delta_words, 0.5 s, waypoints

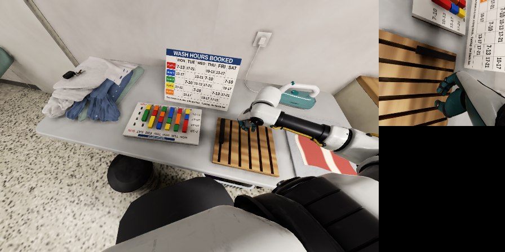R 315 529 336, 53 82 -21, -55 53 65, 16, tips 15 32 124, 24 63 126, 7 63 126, -10 40 63, -21 39 57. Base. Head -17 52. Camera 1364, 2 84 55, 100 -2 0

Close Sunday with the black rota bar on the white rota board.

R left 34 down 5 away 53 tipaway 4 ccw 15 tipleft 16 open 18t500490500i499509499m500508500r500500502l500500502 B500500500 E500499
